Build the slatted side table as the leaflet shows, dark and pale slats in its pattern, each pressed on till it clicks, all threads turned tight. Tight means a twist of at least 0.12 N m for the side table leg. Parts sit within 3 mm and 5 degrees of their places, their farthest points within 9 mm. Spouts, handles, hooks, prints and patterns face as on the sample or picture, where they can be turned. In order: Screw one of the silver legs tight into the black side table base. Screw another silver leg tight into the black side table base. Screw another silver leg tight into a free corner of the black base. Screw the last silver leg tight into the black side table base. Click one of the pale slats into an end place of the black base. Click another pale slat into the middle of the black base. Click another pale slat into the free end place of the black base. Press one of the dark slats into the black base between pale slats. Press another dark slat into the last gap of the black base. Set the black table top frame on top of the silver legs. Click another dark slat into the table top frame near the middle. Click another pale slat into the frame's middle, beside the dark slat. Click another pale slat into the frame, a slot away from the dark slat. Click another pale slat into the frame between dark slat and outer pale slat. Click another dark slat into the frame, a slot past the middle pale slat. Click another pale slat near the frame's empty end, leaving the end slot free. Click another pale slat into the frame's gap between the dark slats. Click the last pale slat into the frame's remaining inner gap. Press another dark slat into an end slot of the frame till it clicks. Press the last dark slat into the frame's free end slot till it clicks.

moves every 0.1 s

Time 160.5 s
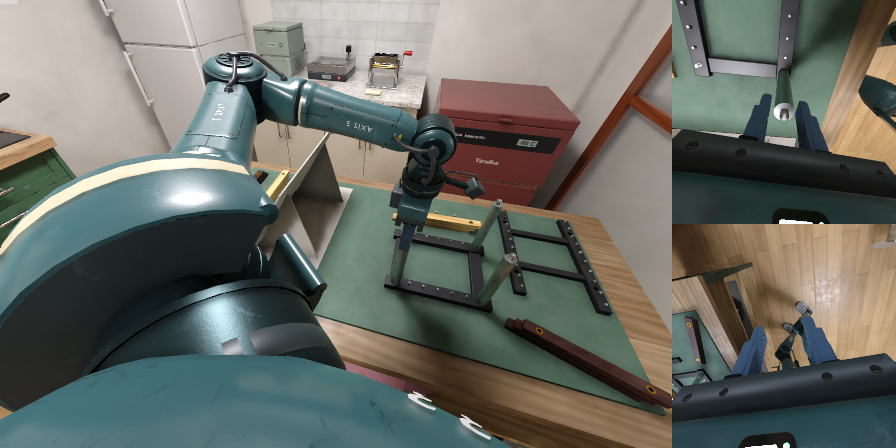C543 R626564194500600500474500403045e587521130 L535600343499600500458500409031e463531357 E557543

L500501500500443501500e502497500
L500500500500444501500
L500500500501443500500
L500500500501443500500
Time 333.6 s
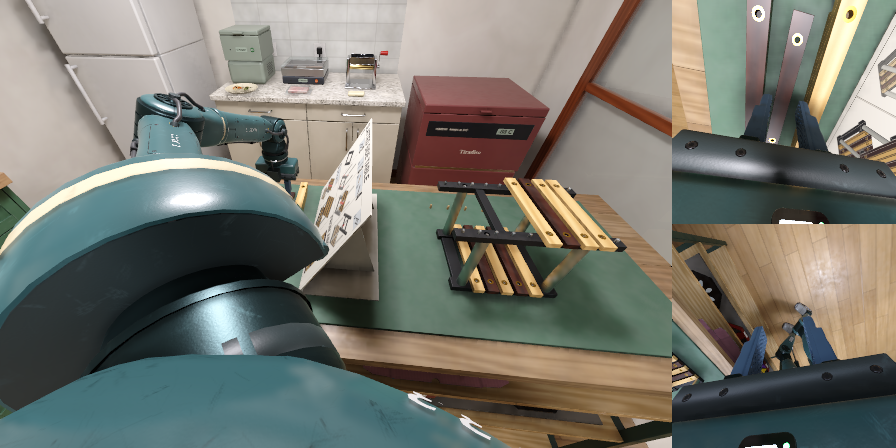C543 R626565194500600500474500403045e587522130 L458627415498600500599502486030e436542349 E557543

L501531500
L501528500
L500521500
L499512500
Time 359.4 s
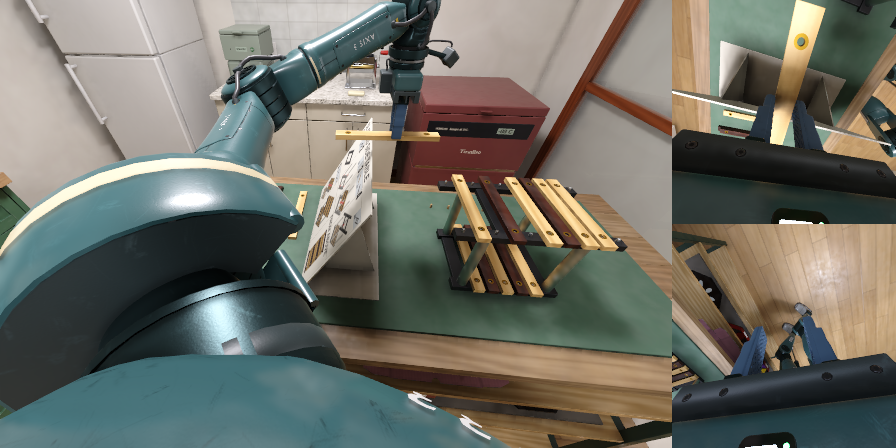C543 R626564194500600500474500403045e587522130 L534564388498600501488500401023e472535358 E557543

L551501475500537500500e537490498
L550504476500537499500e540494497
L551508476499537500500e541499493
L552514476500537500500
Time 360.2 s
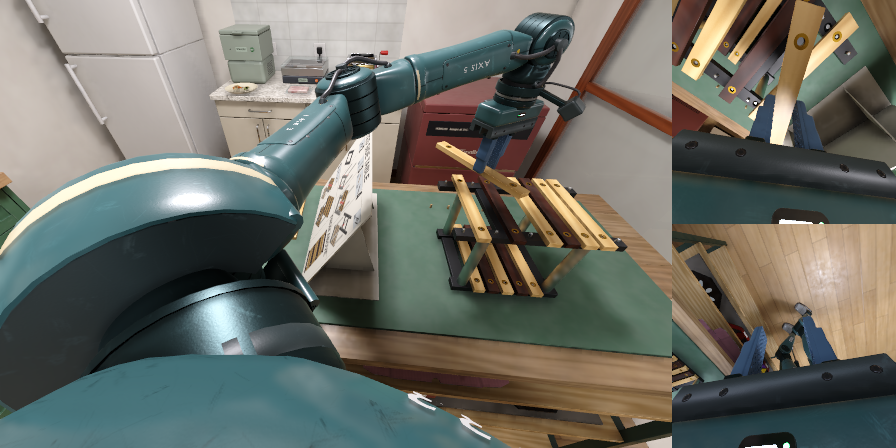C543 R626564194500600500474500403045e588522130 L578574367498600500406498465023e507534349 E557543

L550521477500536499500
L540517481501529499500
L528512487501521499500
L515507494500511500500
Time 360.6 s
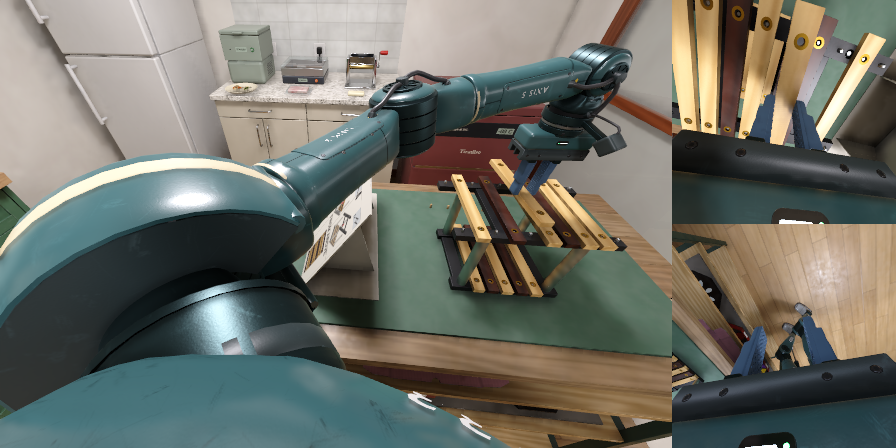C543 R626564194500600500474500403045e587522130 L594582358499600500400499507023e523536338 E557543

L505503498500504500500
hold
hold
L499508500
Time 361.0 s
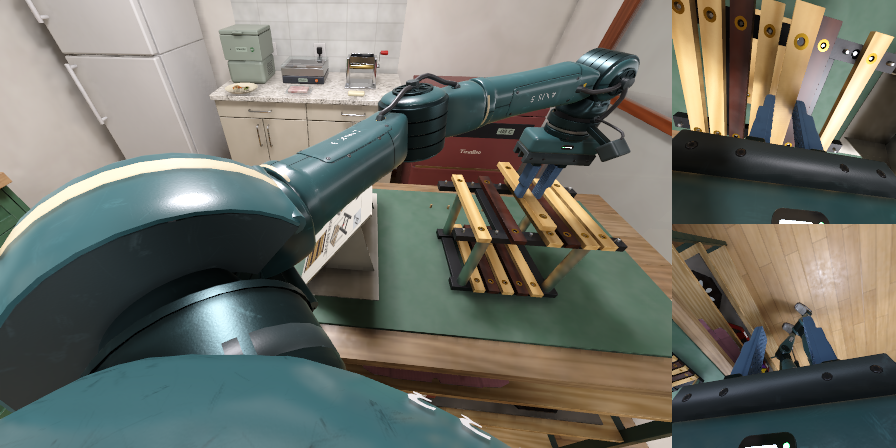C543 R626564194500600500474500403045e587522130 L596583358499600501401499511023e525536337 E557543

L500517500
L500518500
L500513500
L500510499
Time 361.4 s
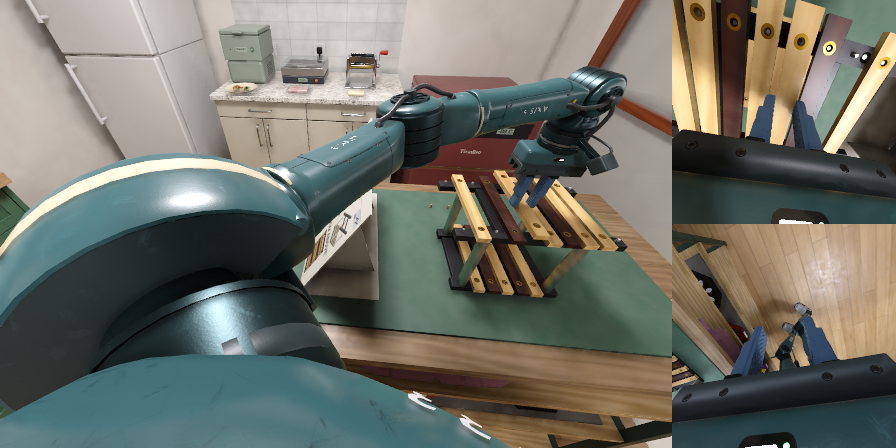C543 R626564194500600500474500403045e587522130 L596588357499600500401499511023e524539338 E557543

L500508500
L500505500
hold
hold
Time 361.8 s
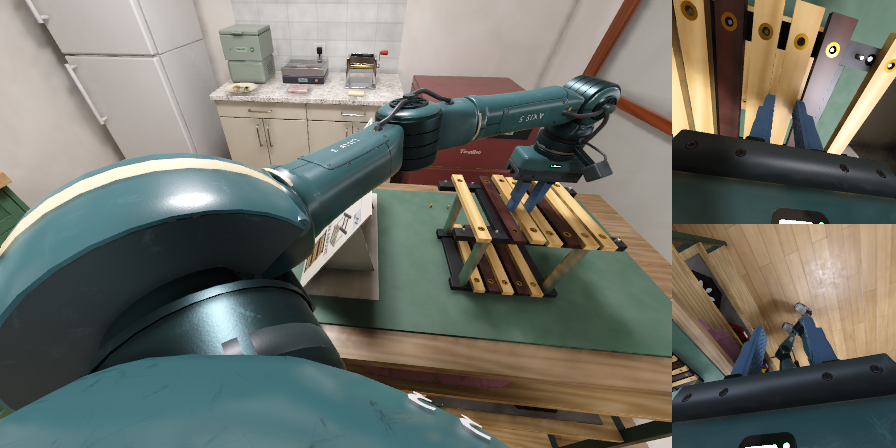C543 R626564194500600500474500403045e587522130 L596591357499600501401499511023e524540338 E557543

hold
L500500500500501500510
L500500500500501500507
hold
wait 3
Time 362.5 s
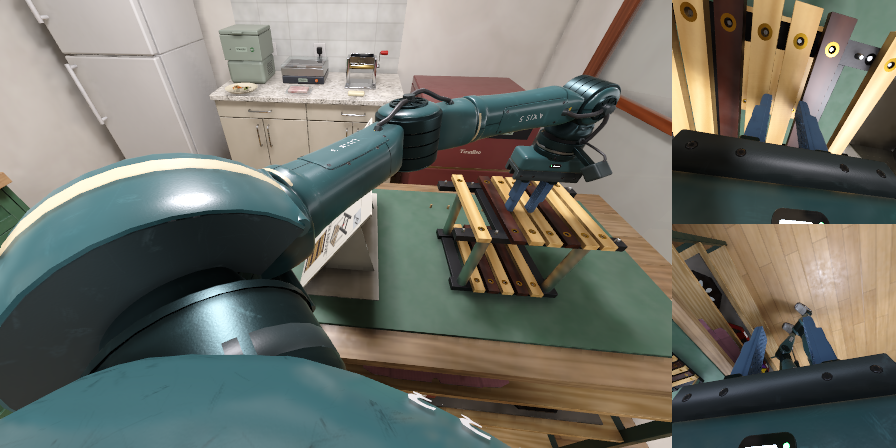C543 R626564194500600500474500403045e587522130 L596591357499600501401499511030e524540338 E557543

L500498505
L501496512
L502496513
L501498507
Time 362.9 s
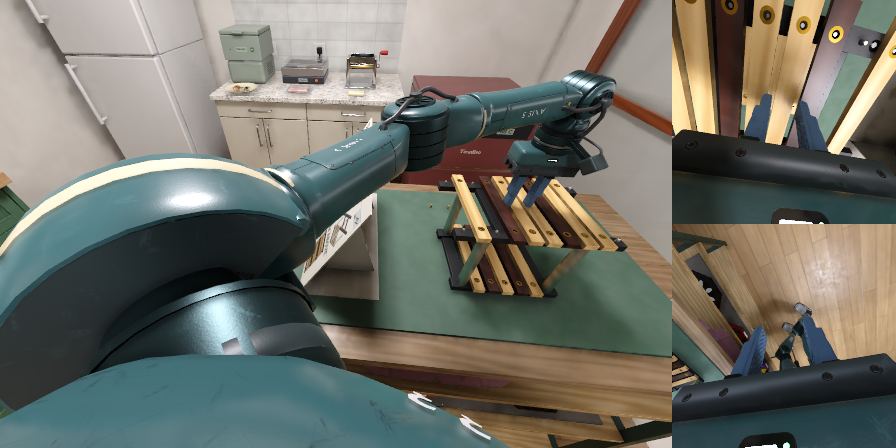C543 R626564194500600500474500403045e587522130 L596590361499600500401498511030e526539336 E557543

hold
hold
L500500501500499500481
hold
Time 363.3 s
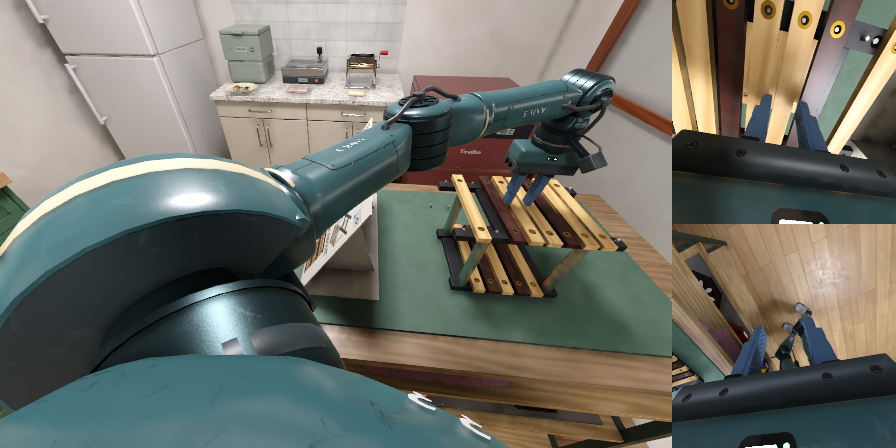C543 R626564194500600500474500403045e587522130 L596590362499600500401498511027e527539335 E557543

hold
hold
L500502499
L500504499
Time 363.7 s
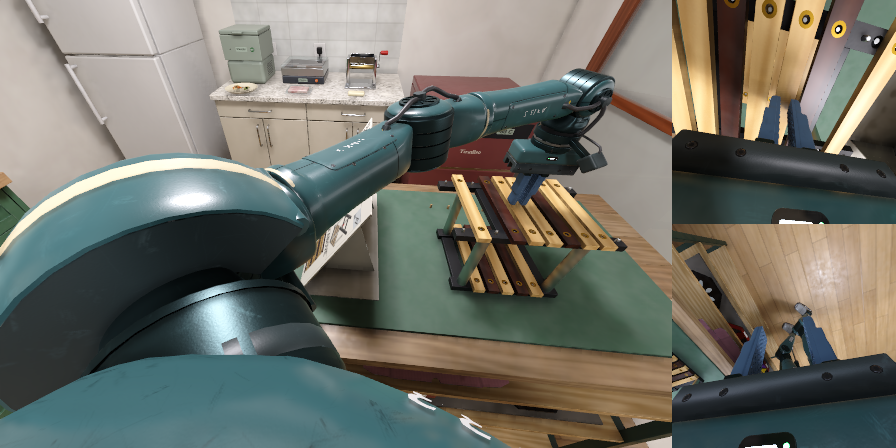C543 R626564194500600500474500403045e587522130 L596590362499600500401499511011e527539335 E557543

L500507500
L500507501
L500508501
L500511501500500500500
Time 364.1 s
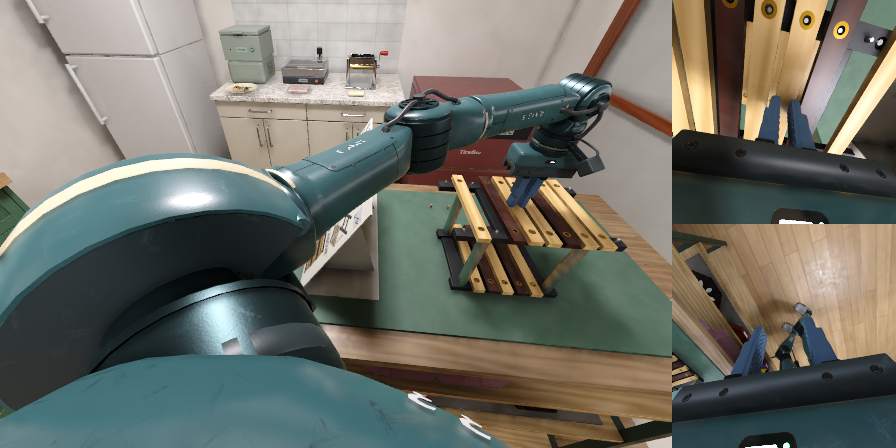C542 R626564194500600500474500403045e588522131 L596592362499600501401499511011e527540336 E557543

L500514501
L499516501
L499517501
hold
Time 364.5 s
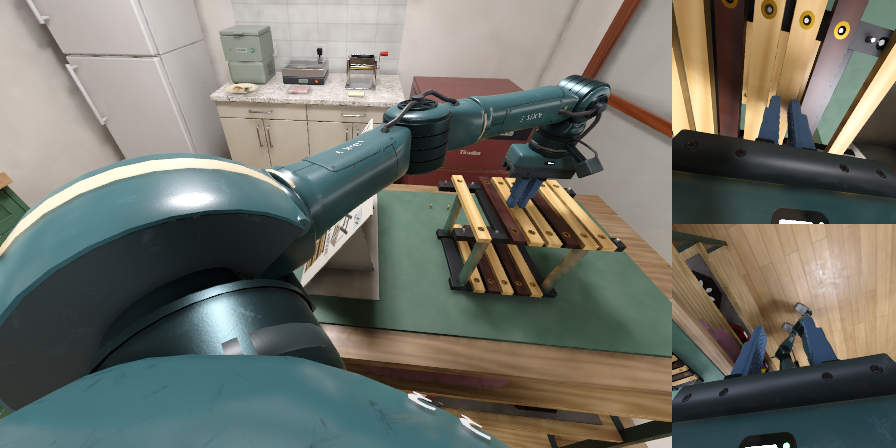C542 R626564194500600500474501403045e588523131 L597592362500600501401500511011e527540336 E557543

hold
L498502501500500501535
L493487503
L476474509
L458467514
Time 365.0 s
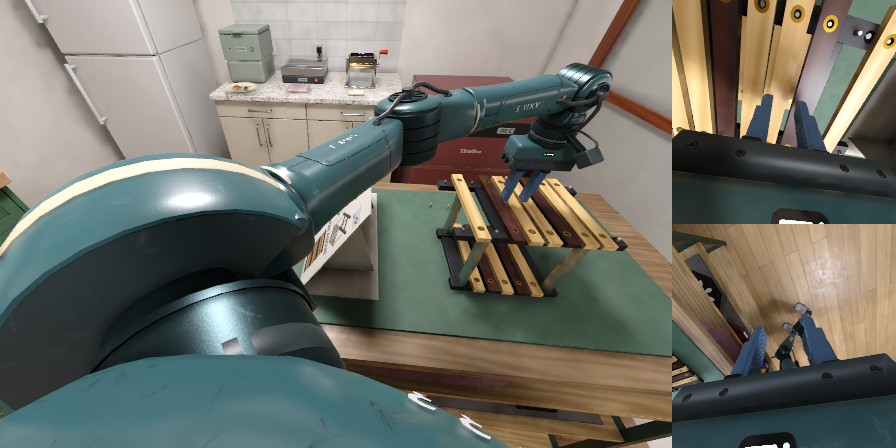C543 R626564194500600500474500403045e587522130 L594589362498600501401498511028e521538340 E557543

L445474519
L440480521499500500500
L439483521
L439482520
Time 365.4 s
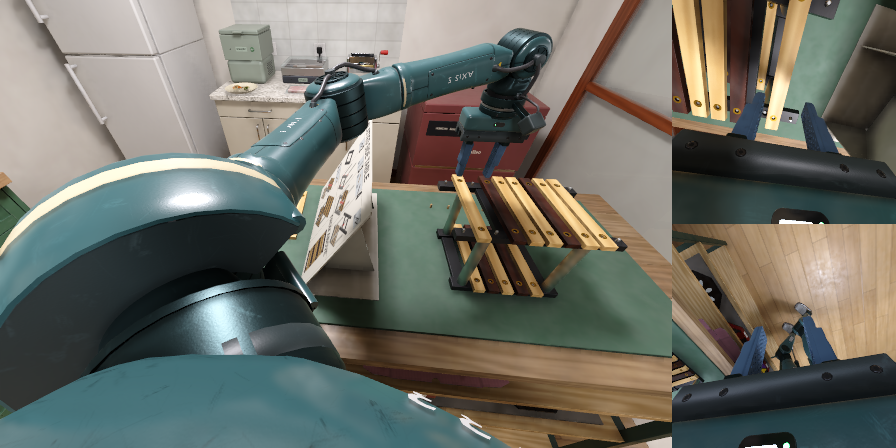C543 R626564194500600500474500403045e587522130 L569577372500600501401500510046e497536353 E557543

L438482521
L439483521
L440484521500499500500
L439486521
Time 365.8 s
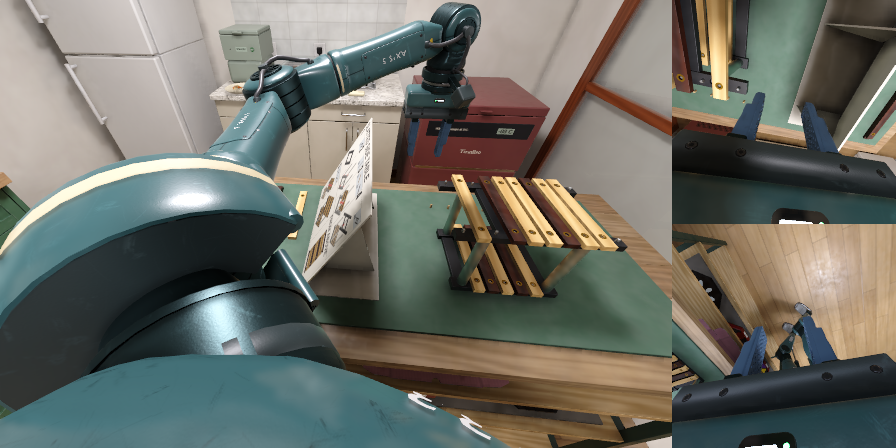C543 R626564194500600500474500403045e587522130 L543570381500600501400500510046e475535358 E557543

L437490521
L439496521
L441501521499499501500
L445506519
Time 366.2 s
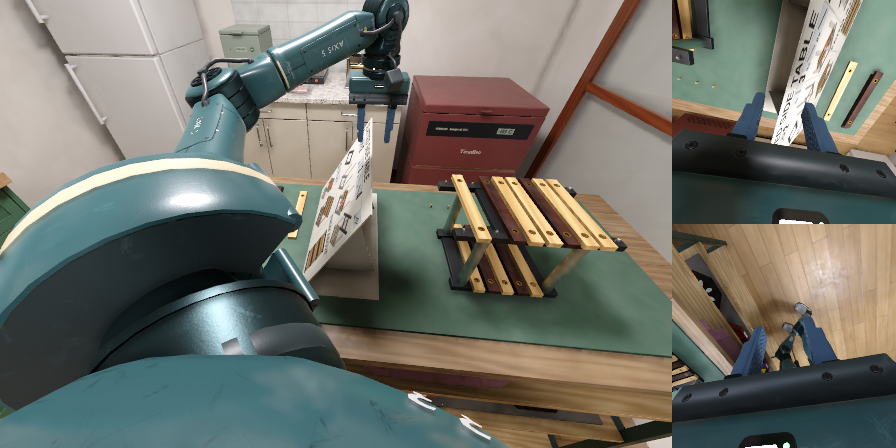C543 R626564194500600500474500403045e587522130 L517567390500600500400499509046e455536356 E557543

L452522517
L458540515
L463551513
L466555511
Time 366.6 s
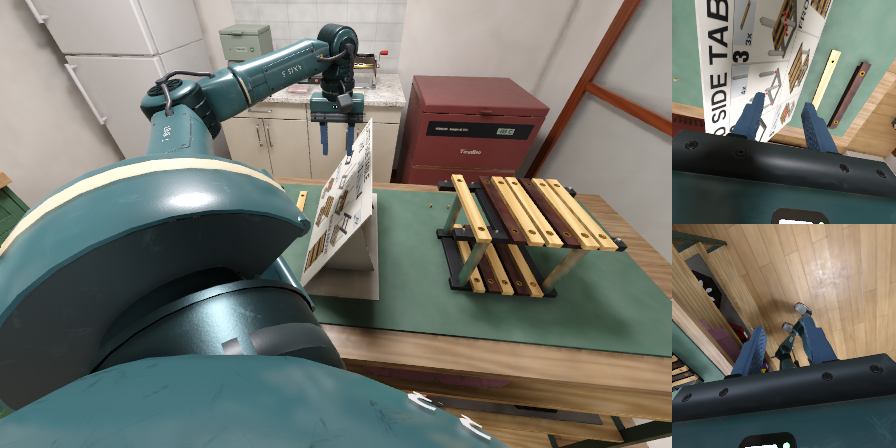C543 R626564194500600500474500403045e587522130 L498582396499600500400499509046e441539351 E557543

L467556511
L467555512
L467556512
L467556511
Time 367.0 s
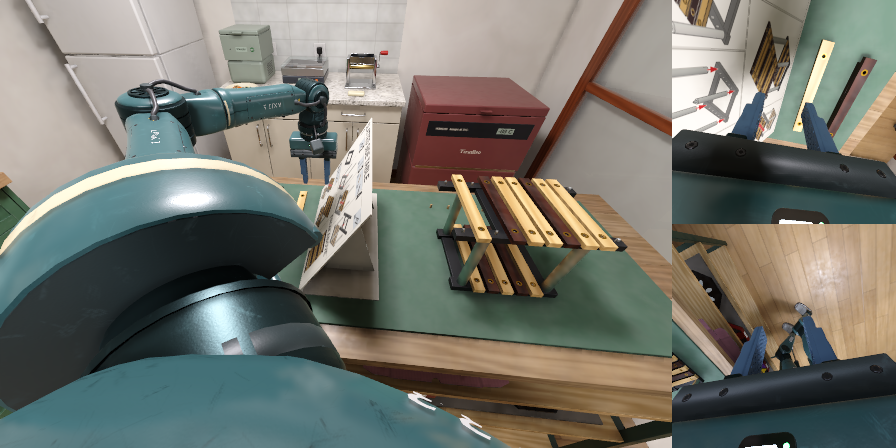C543 R626564194500600500474500403045e587522130 L484605401499600500400499509046e434539348 E557543

L467556511501499500500
L469552511
L475544509
L482532507
